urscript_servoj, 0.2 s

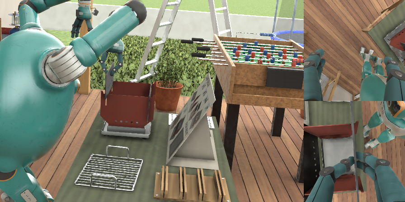R joints 146 25 -96 87 -44 93 113, 353 54 242, -20 -27 -94, -86 51 4, 0, tips 0 -6 145, 12 8 146, -12 8 146. L joints 119 110 -64 114 120 -112 143, 348 390 335, 0 0 -100, 26 -97 0, 126, tips 0 75 145, 12 -74 147, -12 -74 147. Torso joints 415. Base. Camera -411 -1728 708, 46 84 -29, 88 -46 7
servoj([2.5452, 0.4434, -1.6839, 1.5155, -0.7762, 1.6154, 1.9665]) # right
rq_move(255) # right
set_thumb([0.000, -0.006, 0.145]) # right
set_index([0.012, 0.008, 0.146]) # right
set_middle([-0.012, 0.008, 0.146]) # right
servoj([2.0802, 1.9213, -1.1104, 1.9968, 2.0881, -1.9517, 2.5031]) # left
rq_move(0) # left
set_thumb([0.000, 0.075, 0.145]) # left
set_index([0.012, -0.074, 0.147]) # left
set_middle([-0.012, -0.074, 0.147]) # left
set_torso([0.415])
set_base([0.000, 0.000, 0.0000])

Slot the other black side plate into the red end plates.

servoj([2.5220, 0.4349, -1.6965, 1.5347, -0.7966, 1.5817, 1.9758]) # right
rq_move(254) # right
set_thumb([0.000, 0.017, 0.131]) # right
set_index([0.012, -0.011, 0.136]) # right
set_middle([-0.012, -0.010, 0.137]) # right
servoj([2.0801, 1.9219, -1.1104, 1.9976, 2.0884, -1.9515, 2.5034]) # left
